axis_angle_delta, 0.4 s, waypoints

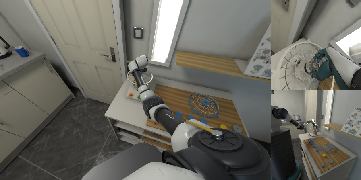R 650 -371 161, 0 0 -100, 83 -56 0, 37, tips 15 19 125, 24 73 125, 6 70 125, -10 43 56, -22 42 51. Base. Head -26 47. Camera 73 -39 705, 60 -30 -74, -44 -90 1

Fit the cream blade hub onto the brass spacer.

position: 0.0 0.0 -0.2; rotation: -0.38 -0.92 0.13 0.1; gripper: 2.2; thumb: 0.0 0.2 -0.1; index: 0.0 -0.2 0.0; middle: 0.0 -0.1 0.0; ring: 0.1 -0.1 0.0; little: 0.0 0.0 0.0
base: 0.0 0.0 0.0
